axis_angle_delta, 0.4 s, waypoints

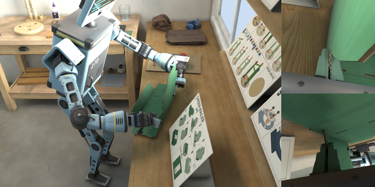R 547 -177 852, 21 78 -59, -96 29 3, 3. L 562 108 848, -2 -91 -41, -100 1 3, 3. Base. Camera 916 -1368 1938, -30 76 -58, 94 34 -4

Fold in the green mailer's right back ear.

right position: -1.9 0.9 0.1; rotation: -0.02 -0.01 -1.00 21.1; gripper: 0.0
left position: 0.0 0.0 -0.4; rotation: -0.75 -0.62 -0.24 0.5; gripper: 0.0
base: 0.0 0.0 0.0
